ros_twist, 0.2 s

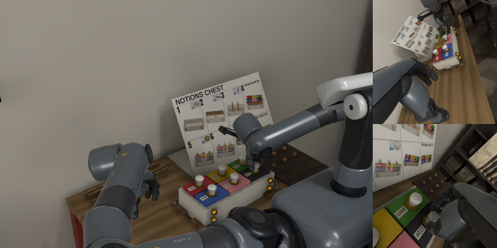R 513 -191 117, 1 1 -100, 32 -95 0, 21, tips 17 29 124, 25 66 124, 6 66 125, -13 42 57. L 439 260 209, 1 0 -100, -52 85 0, 66, tips 17 -6 124, 27 -88 125, 6 -88 125, -13 -40 67. Base. Camera -333 623 936, 73 -47 -50, -54 -84 0

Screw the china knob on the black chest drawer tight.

right_twist: {linear: {x: 0.001, y: -0.002, z: 0.001}, angular: {x: 0.00, y: -0.01, z: -0.58}}
right_gripper: {position: 0.006}
right_thumb: {thumb_x: 0.000, thumb_y: 0.000, thumb_z: 0.000}
right_index: {index_x: 0.000, index_y: 0.000, index_z: 0.000}
right_middle: {middle_x: 0.000, middle_y: 0.000, middle_z: 0.000}
right_ring: {ring_x: 0.000, ring_y: 0.000, ring_z: 0.000}
left_twist: {linear: {x: 0.000, y: 0.000, z: 0.000}, angular: {x: 0.00, y: 0.00, z: 0.00}}
left_gripper: {position: 0.066}
left_thumb: {thumb_x: 0.000, thumb_y: 0.000, thumb_z: 0.000}
left_index: {index_x: 0.000, index_y: 0.000, index_z: 0.000}
left_middle: {middle_x: 0.000, middle_y: 0.000, middle_z: 0.000}
left_ring: {ring_x: 0.000, ring_y: 0.000, ring_z: 0.000}
cmd_vel: {linear: {x: 0.000, y: 0.000}, angular: {z: 0.00}}
